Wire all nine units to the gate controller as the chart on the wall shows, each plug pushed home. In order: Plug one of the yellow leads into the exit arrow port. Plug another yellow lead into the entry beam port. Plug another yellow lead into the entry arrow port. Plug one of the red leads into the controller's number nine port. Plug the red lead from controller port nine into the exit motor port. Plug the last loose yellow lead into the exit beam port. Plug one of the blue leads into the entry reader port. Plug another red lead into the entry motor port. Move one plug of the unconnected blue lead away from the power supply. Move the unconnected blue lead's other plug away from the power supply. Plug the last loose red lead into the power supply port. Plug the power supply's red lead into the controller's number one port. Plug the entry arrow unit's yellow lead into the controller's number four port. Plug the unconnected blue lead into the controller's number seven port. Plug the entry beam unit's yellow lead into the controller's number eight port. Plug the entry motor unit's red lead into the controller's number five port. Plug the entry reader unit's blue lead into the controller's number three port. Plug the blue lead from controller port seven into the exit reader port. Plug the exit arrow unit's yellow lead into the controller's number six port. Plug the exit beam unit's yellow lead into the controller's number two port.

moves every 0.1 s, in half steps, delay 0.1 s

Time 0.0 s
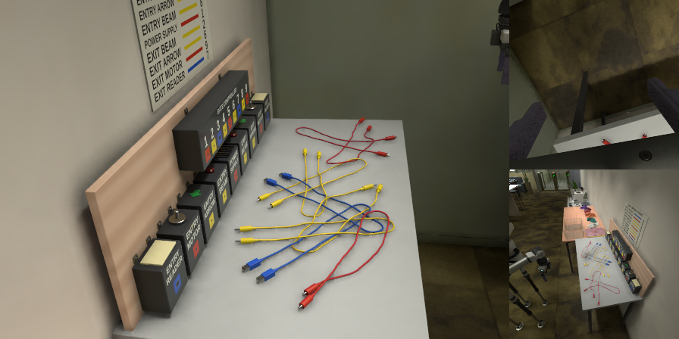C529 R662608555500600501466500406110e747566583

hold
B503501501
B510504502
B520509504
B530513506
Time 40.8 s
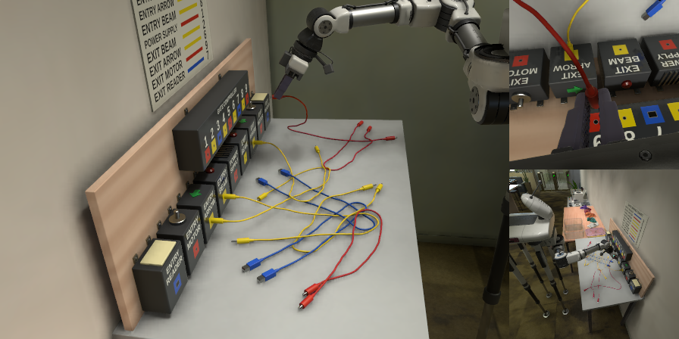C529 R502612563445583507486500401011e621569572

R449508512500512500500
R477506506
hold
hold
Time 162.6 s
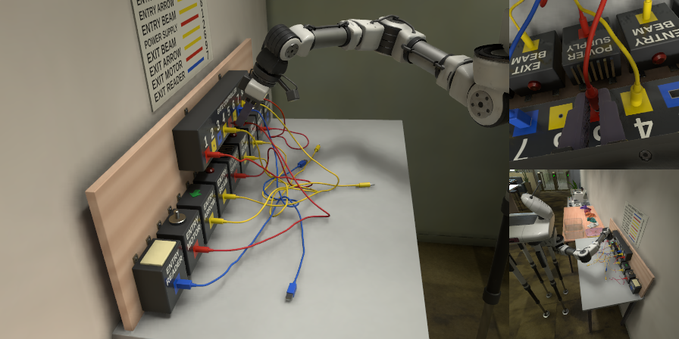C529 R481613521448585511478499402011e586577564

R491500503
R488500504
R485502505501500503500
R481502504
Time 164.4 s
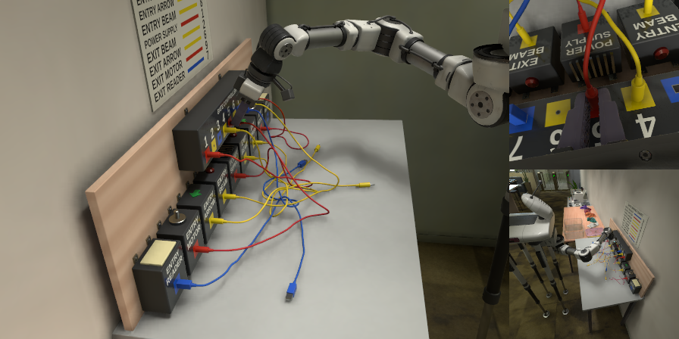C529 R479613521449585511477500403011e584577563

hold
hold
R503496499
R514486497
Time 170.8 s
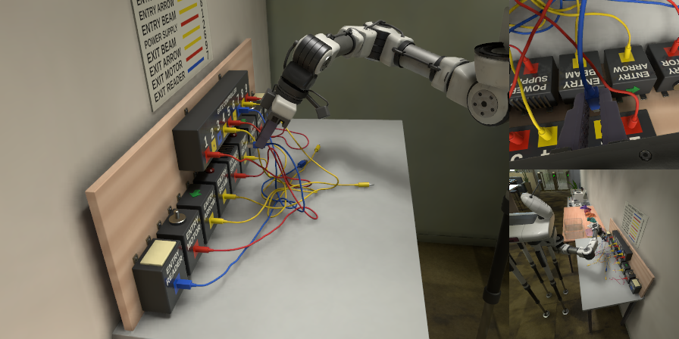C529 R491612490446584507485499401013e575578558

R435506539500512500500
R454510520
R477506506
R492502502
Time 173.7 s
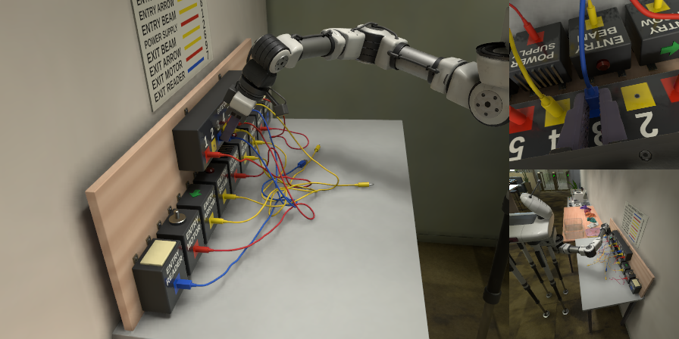C529 R474613499448584511477499403013e569579553

R501500498500500500515
R504500498
R504500498
hold
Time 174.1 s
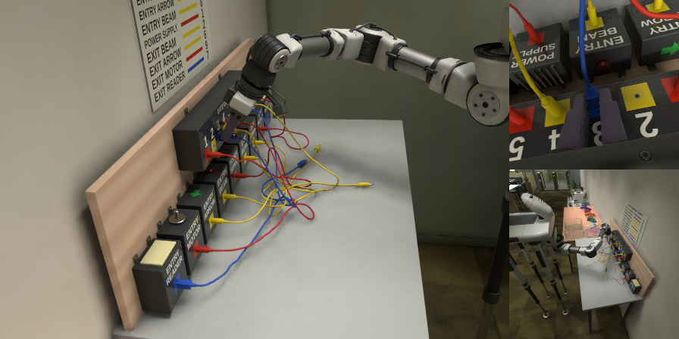C529 R474613499448585511477499403015e569579553

hold
hold
R503498499
R514486497
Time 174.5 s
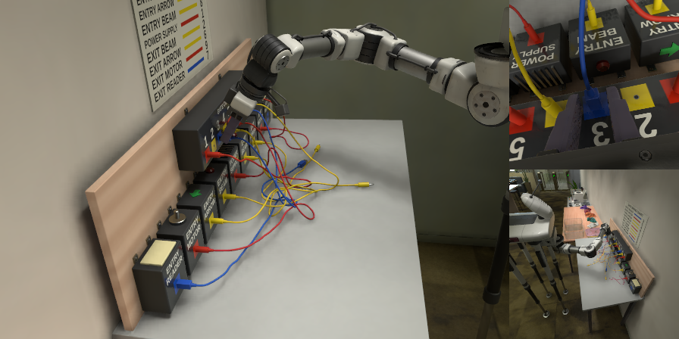C529 R474613499448584511477499403028e569579554

R530474493500502500500
R560468489501510498500e521470509
R588472485499520497500e525464509
R606488490498536496500e527466510
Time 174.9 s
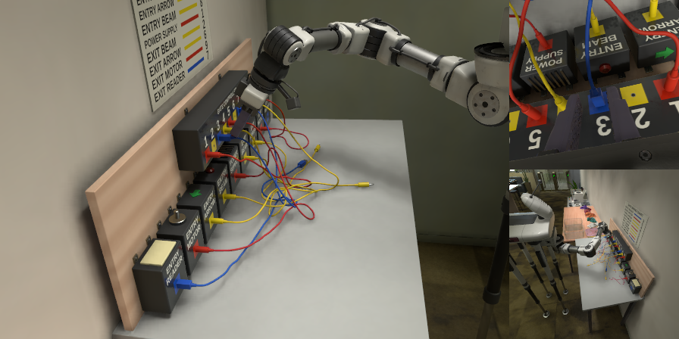C529 R486608496449585515471499404028e573574555

R614508504497550493500e527472510
R605526537495558492500e531486515
R588536571495564492500e540498526
R567542591494568491500e541508529
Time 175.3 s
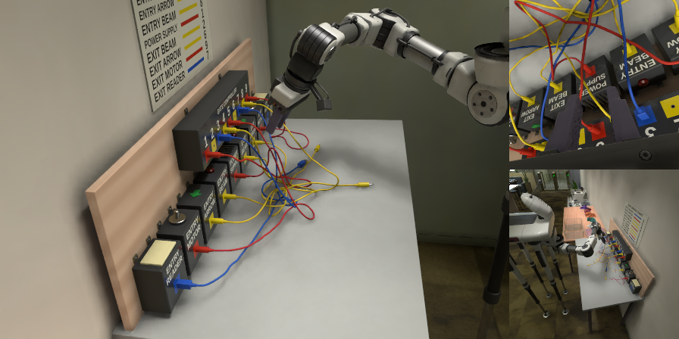C529 R505611500459587528441498419028e578571558

R551544597493568493479e544508528
R541544598493568493500e550486523
R540542597493568496500e549484520
R538540596492568497500e545502522
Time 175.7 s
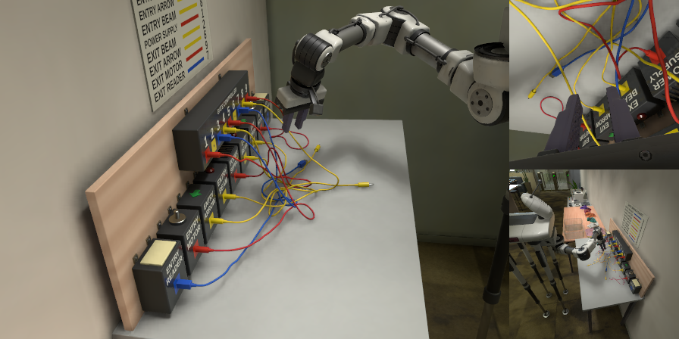C529 R516621523483591539407499462017e590570564

R538542596492566497500e543520525
R539544599492566497500e545528527
R539546599491566499500e551508521
R539552599493562500500e554494516
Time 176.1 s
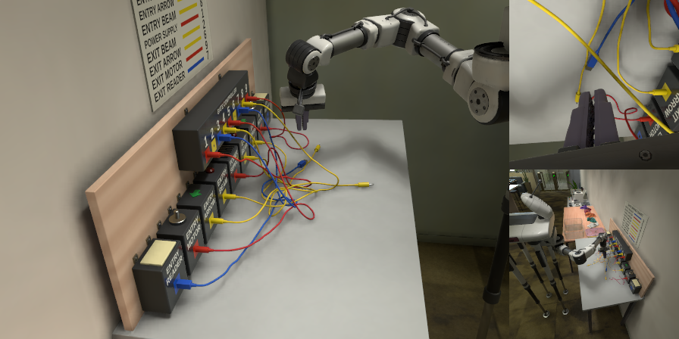C529 R524630544503593536400499510003e600574570

R533562593494554501500e547508516
R523582567496540502500
R506594535497528501524
R480584490499516502500
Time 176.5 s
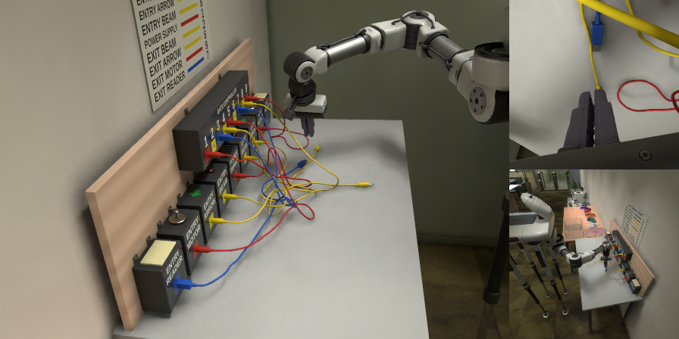C529 R529646558512595529409499540003e606580573

R463562455e443534489
R463536447e442518484
R471516460
R484504480
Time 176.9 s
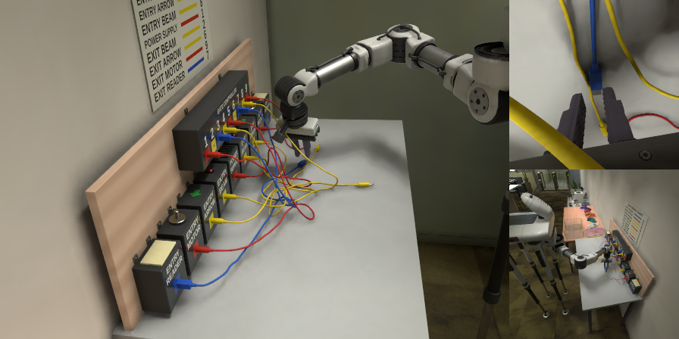C529 R522655549513595529410499543027e595585570

hold
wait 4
R500500500500500500485
hold
hold
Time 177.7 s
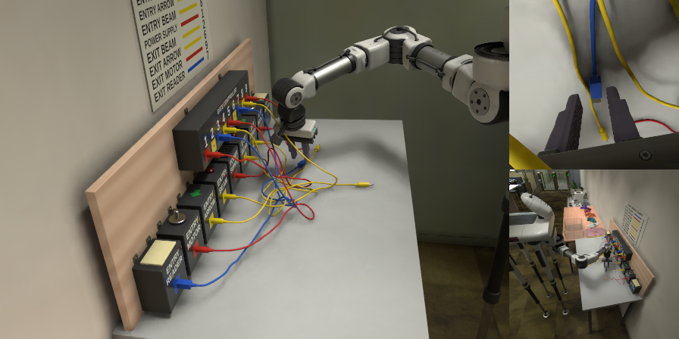C529 R521655549512595529410499543027e595585570

hold
hold
hold
R497502498508506495500
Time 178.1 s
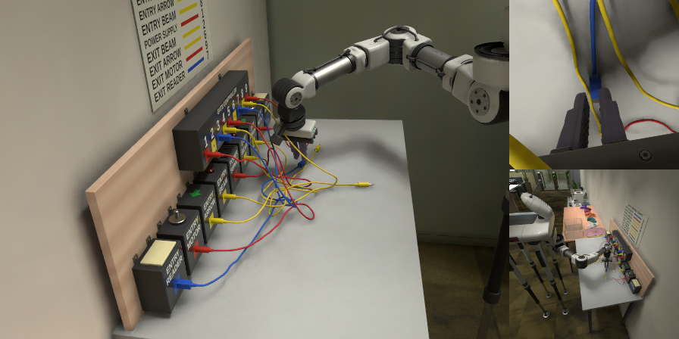C529 R521655549512595529410499543012e595585570

R490504493523518486500
R486512489530524483500e418484457
R485520486526520486500e421482453
R489524491516512489500e445488464
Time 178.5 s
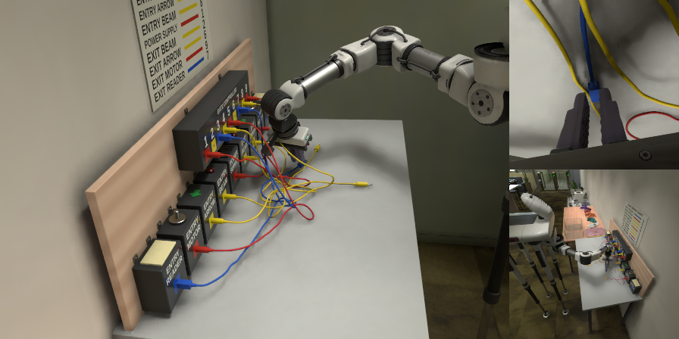C529 R519658547526587541416499555012e581583563

R493526493508506495500e468500479
R498524496501502498509
hold
R500502500500500500500
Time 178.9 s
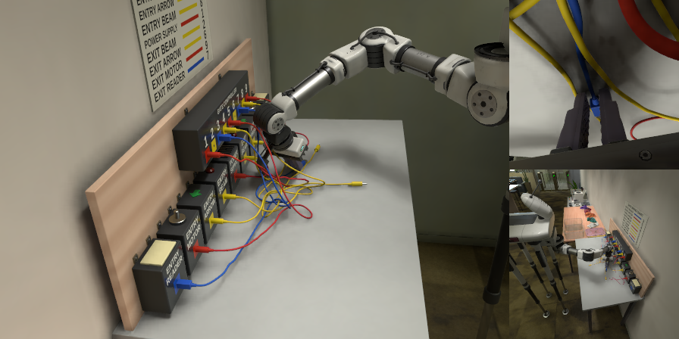C529 R518662546529585543418500557021e577583560

hold
R502502504499498502500
R509502513496494502500
R514502519492492505500
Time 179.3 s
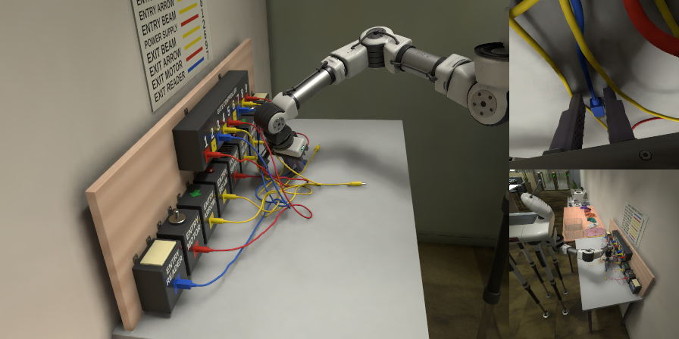C529 R519662546527586543417499555021e578583561

R515504521490490505500
R515504521490490505500
R514502519492490505500
R512502515495492504500
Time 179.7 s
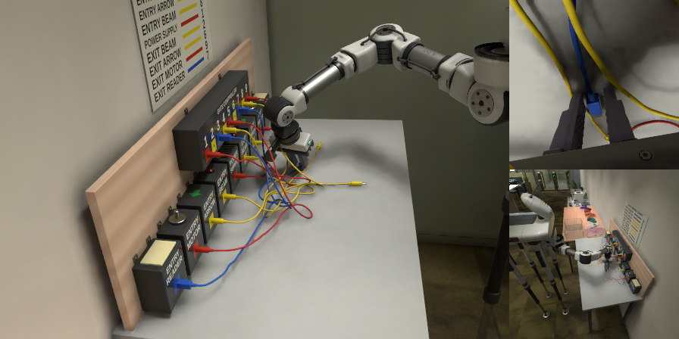C529 R522662550521590538413499549021e586583566

hold
hold
hold
hold
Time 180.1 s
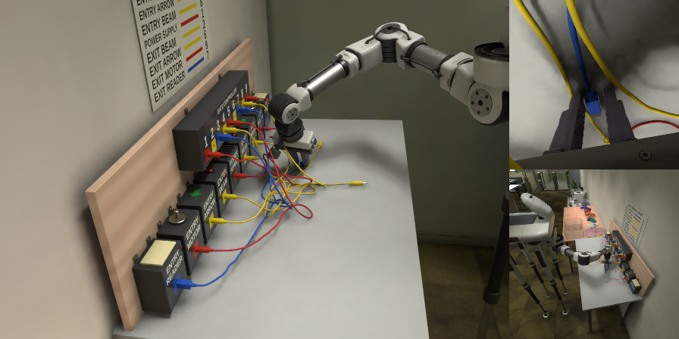C529 R522662551520590538412499548021e588583567

R506502509500494500500
R512502515501486498478
R513502513
hold
hold
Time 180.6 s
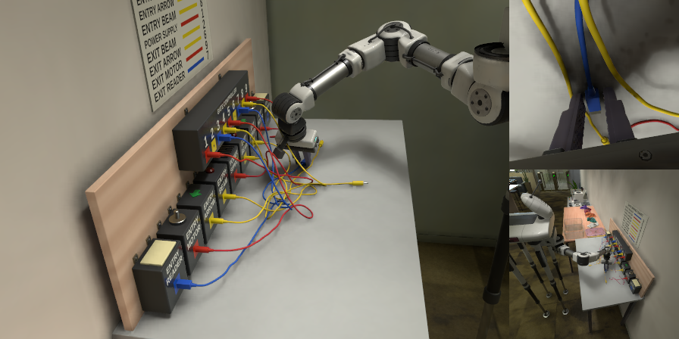C529 R524662553518590540409499542021e591582568

hold
hold
hold
hold
R502482508
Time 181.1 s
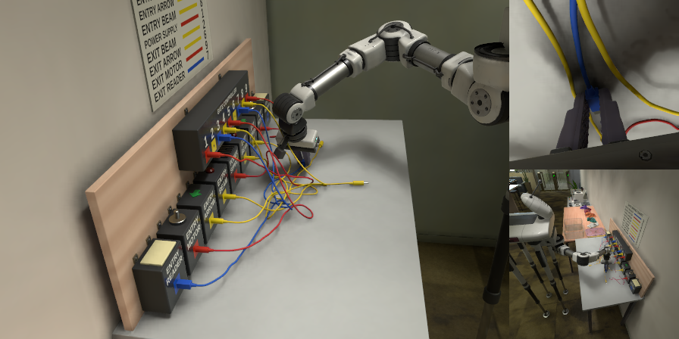C529 R524662553518590540409500542013e591582568

R504462519e518472502
R510442533e533458504
R512434544500496500500
R514438556500482500500
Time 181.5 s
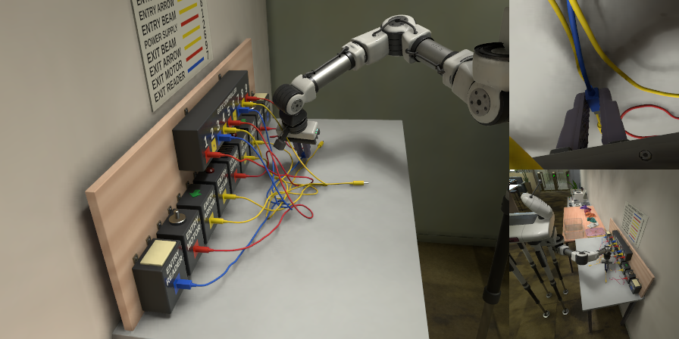C529 R526653558518590540409499542013e597575569

R514450566503468499500
R514462574503454499500e572470511
R511468579503444499500e582480513
R510474580502436501500e591514521
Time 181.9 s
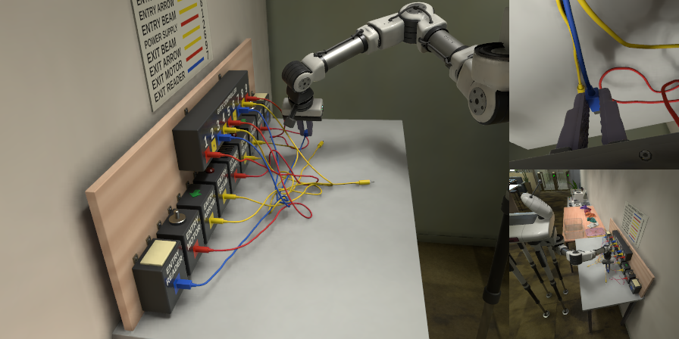C529 R528643572507589544401499517013e611570571

R505478581502430501500e594526520
R499484583503428499500e585522512
R491492580503430499500e569520507
R479510577502436501500e548530507
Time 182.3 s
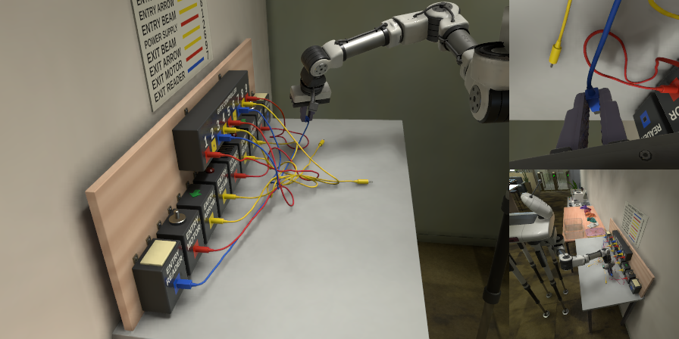C529 R529639588484589543405499468013e628574574

R468526575503442502500e523536508
R461540568503452502500
R458544561503460499500
R465536551503470499500
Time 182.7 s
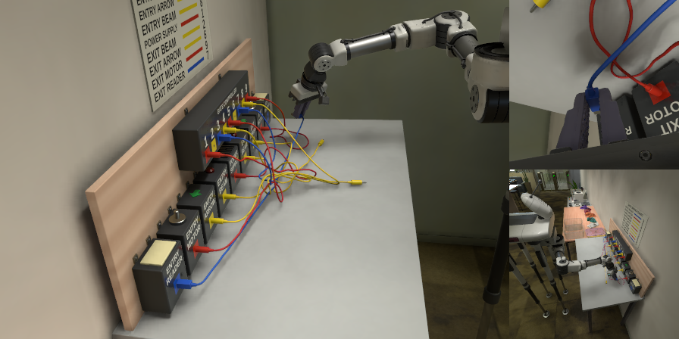C529 R523643601469588536422499437013e631580575

R473524542502480501500
R487512525502490501500
R493504510500496500500
hold
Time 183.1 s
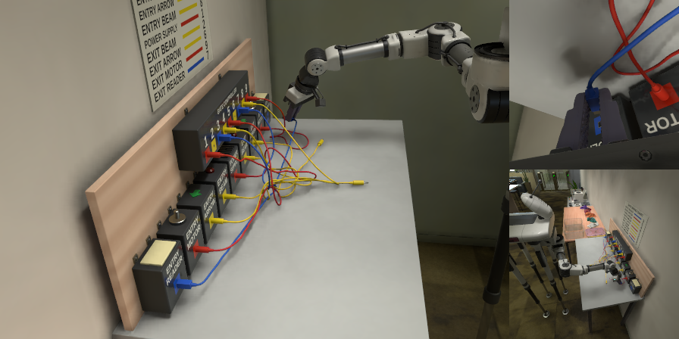C529 R518648609463587532434500425013e628587576

hold
hold
R499504513500492500500
R496508528500482500500
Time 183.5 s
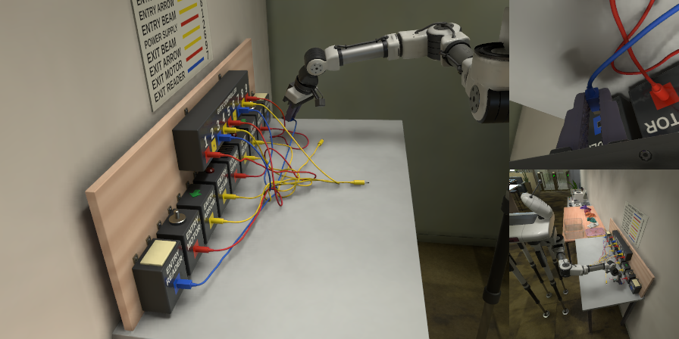C529 R517648610463588532434500425013e627587576

R494508539500472500500
R492508542500466500500
R490508541500460500500
R487510542502460501500
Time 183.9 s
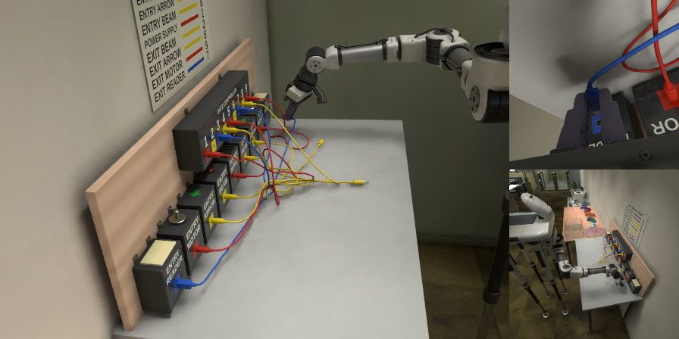C529 R516649616459588525448499415013e627592577

R480508539502462501500
R474508533500468500500
R468506524500478500500
R470506517503488499500
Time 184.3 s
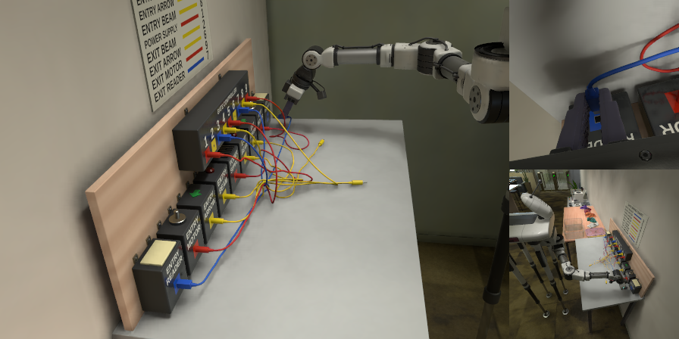C529 R512651624453588512474499403013e618599576

R480502509
hold
hold
hold
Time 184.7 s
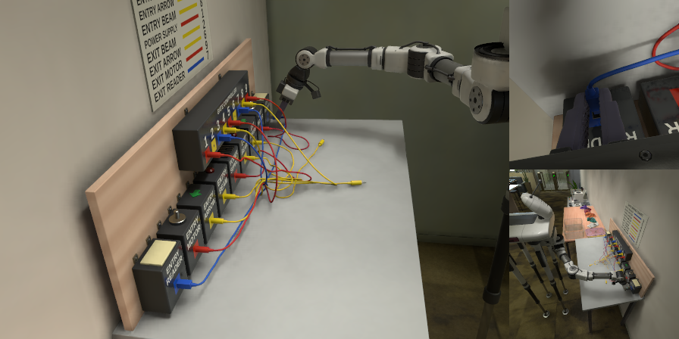C529 R508652626453587511477500403013e615600576

R501500503
R497500505
R494500506
R492500505
R491500503
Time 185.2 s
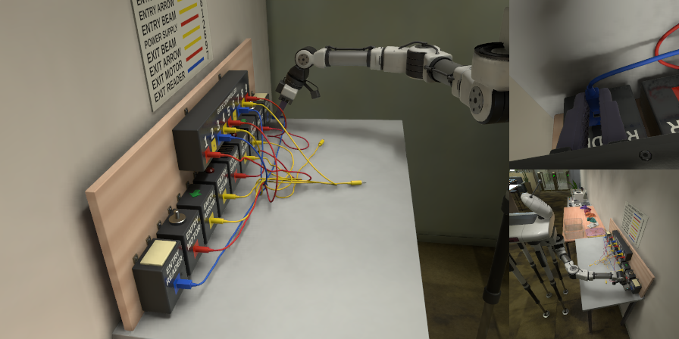C529 R507652626453587511477500403013e614600576

R491500503
R491500503
R488502504
R486502503
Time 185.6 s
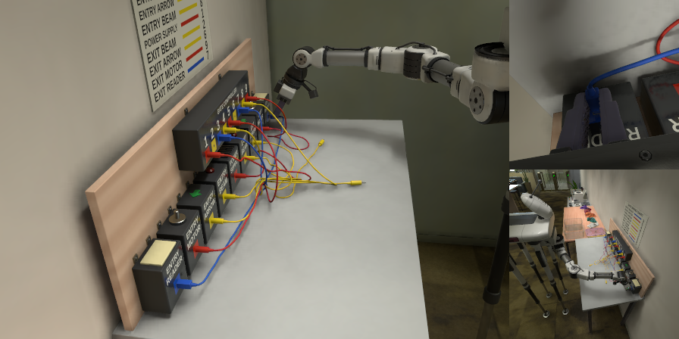C529 R506652627453588511477500403013e611600575

R484502502501500503500
R483502501
R480502501501500506500
R477500499
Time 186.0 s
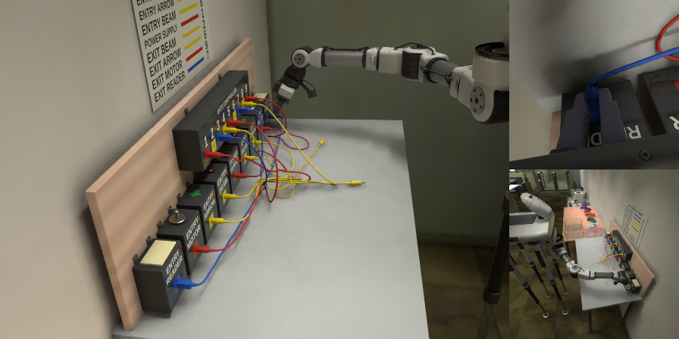C529 R505652627453588511477500403013e610601575

R474500500503498507500
R469500499503498507500
R469500497502498508500
R470500495
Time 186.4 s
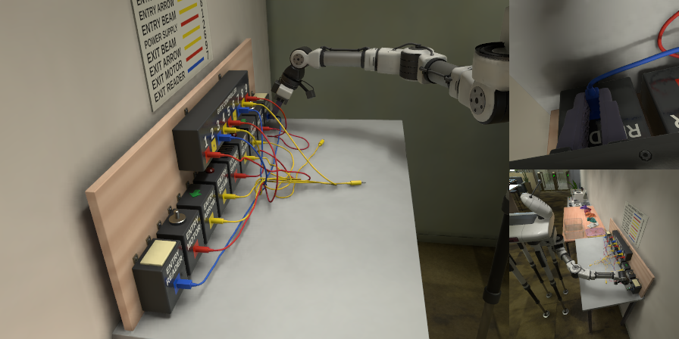C529 R504652627453587511477500403013e609601575

hold
hold
R488500500501500503500
R503500502500500500515
R506500502
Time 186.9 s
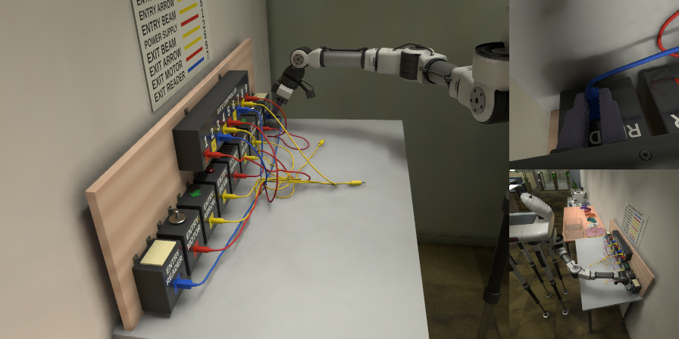C529 R504652627453588511477500403013e609601575

hold
hold
hold
hold
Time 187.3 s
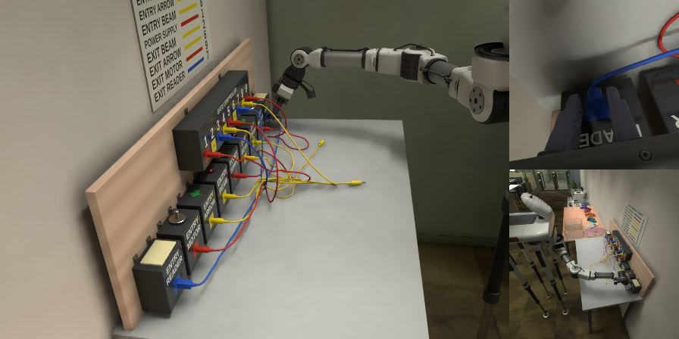C529 R504652627453587511477500403028e610601575

R501498498
R512484496e514486504
R527468491500504500500e535472508
R550454475500518500500
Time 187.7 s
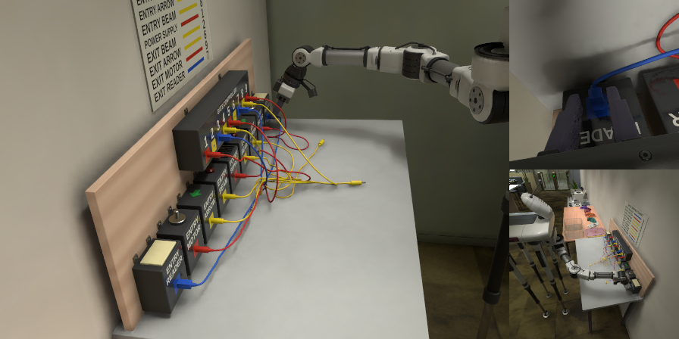C529 R507649627453587512476500403028e614598576

R567452455500536500500
R573462442501554503500
R570478440501566503479e578438493
R564488441501570503500
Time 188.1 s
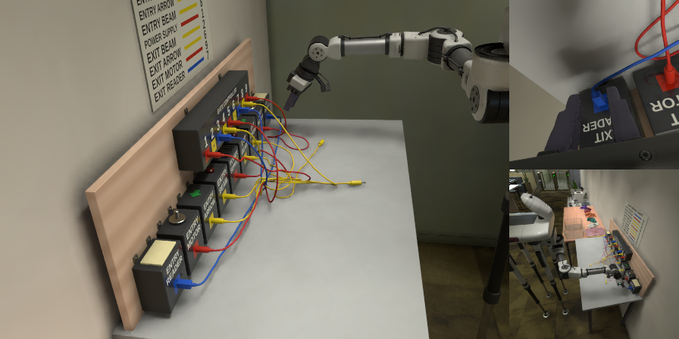C529 R521641616458587528444500417028e633587576

R558492443501572503500
R556494443501572503500
R556494443502572501500e500460493
R557494444503572499500e485460493
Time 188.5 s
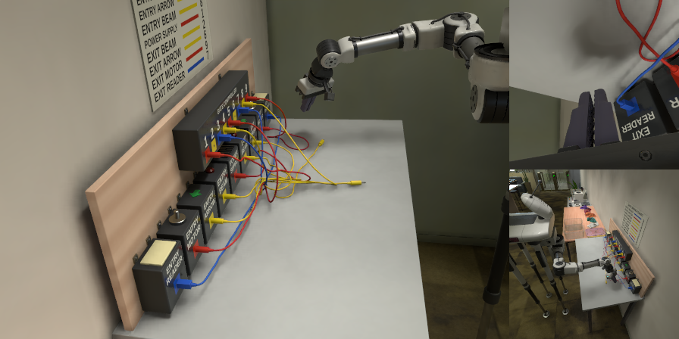C529 R533640604476586545411498455003e637578574

R560494441503572499500e480468494
R561498435503572499500e476478496
R563506429503570499500e475484498
R557532430503564499500e472502503
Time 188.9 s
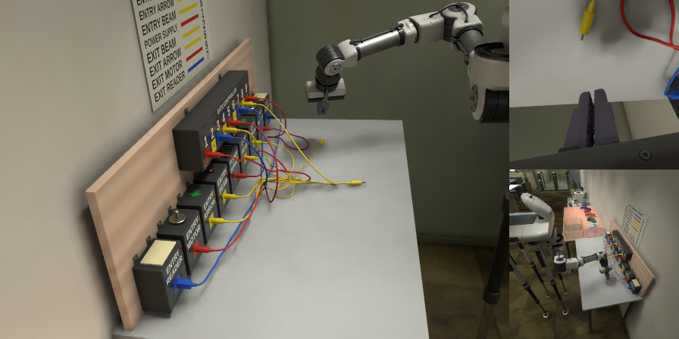C529 R546640591501585553400498504003e633573573

R543558437501552498524e464526508
R498572466501532498500e447542511
R456570495e432544509
R441548510e436534504
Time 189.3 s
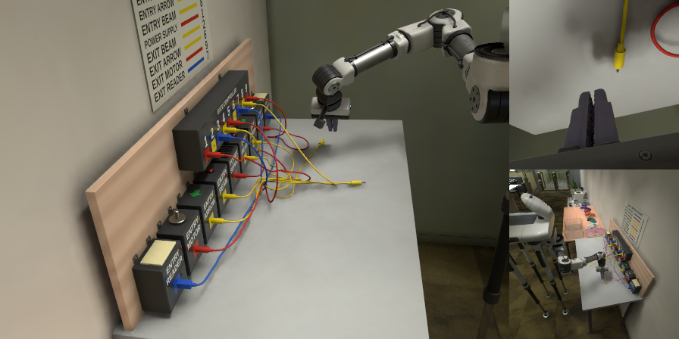C529 R549651583514585551404498529003e627578575

R452522512e457522501
R474504507e475506498
hold
hold
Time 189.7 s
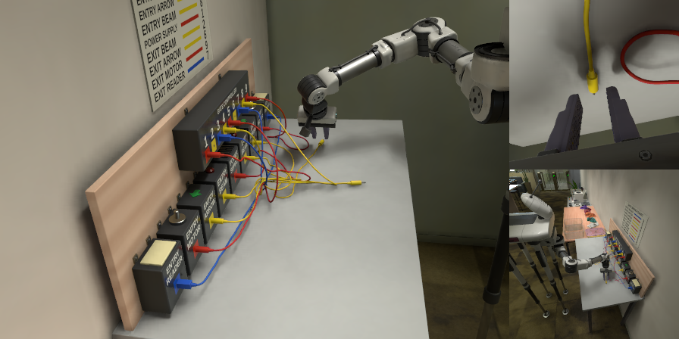C529 R540656585514585551404499529027e616582575

R498500499
hold
hold
hold
R504514505500514500500
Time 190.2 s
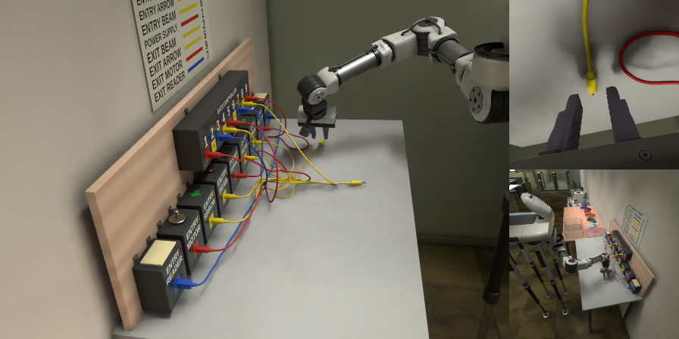C529 R540656585514585551404499529027e616582575

R506528509498528499500
R505534510497524501500
R503528509
hold
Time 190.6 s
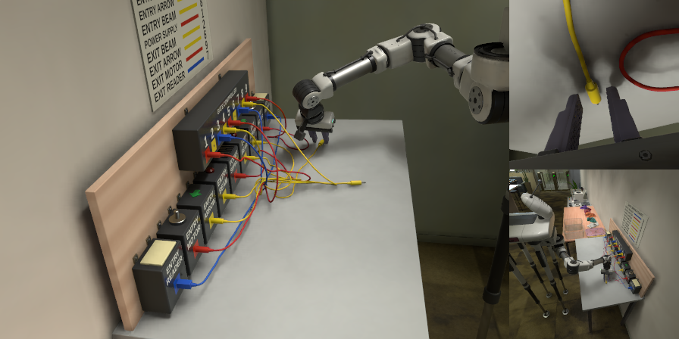C529 R541661586521585548409499542027e614586575

R502504501
R500500500
R500500500500500500472
hold
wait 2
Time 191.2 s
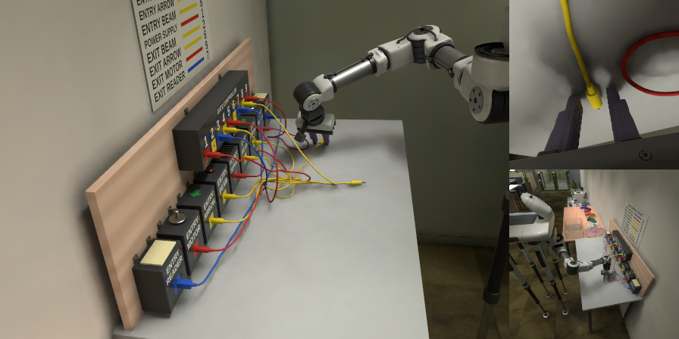C529 R541662587521585548409499542027e614588575

hold
hold
hold
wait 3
R498480496
